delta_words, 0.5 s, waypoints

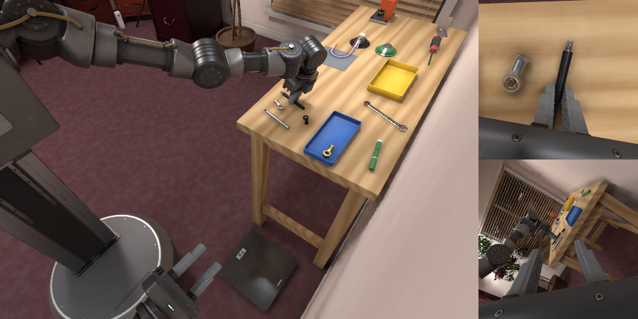R -92 576 190, 67 -1 74, 51 73 -45, 45. L 166 670 787, -12 98 16, 80 0 59, 11. Camera 683, -4 79 61, 100 5 0

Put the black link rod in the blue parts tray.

R right 0 L right 5 up 35 near 11 cw 4 close 11
